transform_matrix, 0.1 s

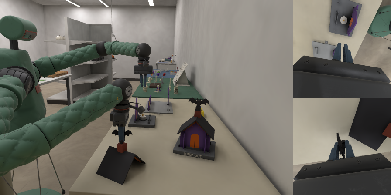R 509 -557 66, 1 0 -100, -42 -91 -1, 19. L 743 -183 214, 0 0 -100, -90 44 0, 8. Camera 306 -1328 435, 36 90 -24, 93 -37 2
right matrix: 0.909 -0.416 0.008 0.509 -0.416 -0.909 0.003 -0.557 0.006 -0.006 -1.000 0.066; gripper: 0.019
left matrix: -0.443 -0.896 0.002 0.743 -0.896 0.443 -0.004 -0.183 0.002 -0.004 -1.000 0.214; gripper: 0.008

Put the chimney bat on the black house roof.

right matrix: 0.968 -0.252 0.006 0.504 -0.252 -0.968 0.005 -0.576 0.005 -0.006 -1.000 0.083; gripper: 0.009
left matrix: -0.443 -0.897 0.004 0.788 -0.897 0.443 -0.001 -0.150 -0.001 -0.004 -1.000 0.209; gripper: 0.009
